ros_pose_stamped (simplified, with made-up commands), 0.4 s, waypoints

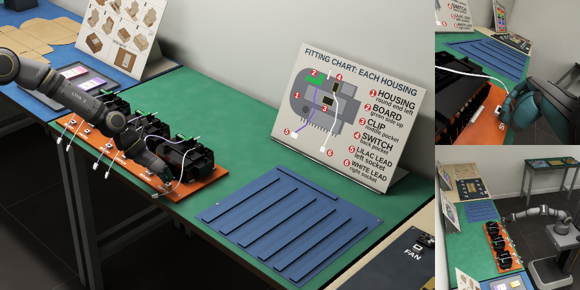R 576 -296 37, 38 -2 -92, -3 -100 1, 0, tips 15 33 90, 17 42 91, 6 39 50. Base. Camera -292 -1432 1079, 57 61 -55, 73 -69 -1
pose: {position: {x: 0.5756, y: -0.2960, z: 0.0370}, orientation: {x: 0.981, y: -0.013, z: 0.195, w: 0.009}}
gripper: {position: 0.0000}
thumb: {thumb_x: 0.0150, thumb_y: 0.0331, thumb_z: 0.0898}
index: {index_x: 0.0165, index_y: 0.0418, index_z: 0.0907}
middle: {middle_x: 0.0057, middle_y: 0.0392, middle_z: 0.0502}
base: {forward: 0.0000, left: 0.0000, turn_left: 0.000}

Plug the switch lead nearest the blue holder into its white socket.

pose: {position: {x: 0.5069, y: -0.3014, z: 0.0428}, orientation: {x: 0.984, y: 0.003, z: 0.178, w: 0.003}}
gripper: {position: 0.0123}
thumb: {thumb_x: 0.0145, thumb_y: 0.0211, thumb_z: 0.0908}
index: {index_x: 0.0150, index_y: 0.0571, index_z: 0.0919}
middle: {middle_x: 0.0048, middle_y: 0.0380, middle_z: 0.0586}
base: {forward: -0.0001, left: 0.0001, turn_left: 0.000}
